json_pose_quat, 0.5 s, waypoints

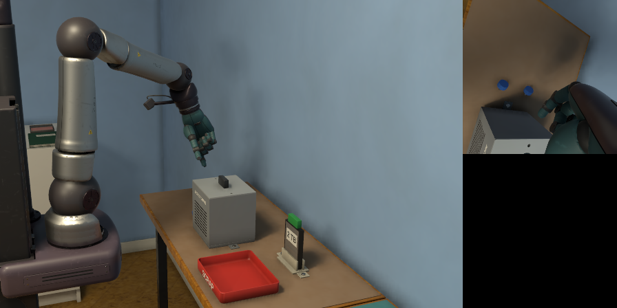R 418 164 1027, 5 -63 -77, 47 70 -54, 34, tips 15 13 125, 15 80 125, 6 44 74, -10 41 66, -22 39 59. Camera -39 -1246 1493, 35 89 -29, 93 -36 1
{"arm": {"position": [0.418, 0.164, 1.027], "rotation": [0.103, 0.219, 0.915, -0.322], "gripper": 0.034, "thumb": [0.015, 0.013, 0.125], "index": [0.015, 0.080, 0.125], "middle": [0.006, 0.044, 0.074], "ring": [-0.010, 0.041, 0.066], "little": [-0.022, 0.039, 0.059]}}

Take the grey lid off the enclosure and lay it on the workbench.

{"arm": {"position": [0.444, 0.058, 1.024], "rotation": [0.119, 0.004, 0.989, -0.082], "index": [0.015, 0.081, 0.125], "little": [-0.021, 0.039, 0.058]}}
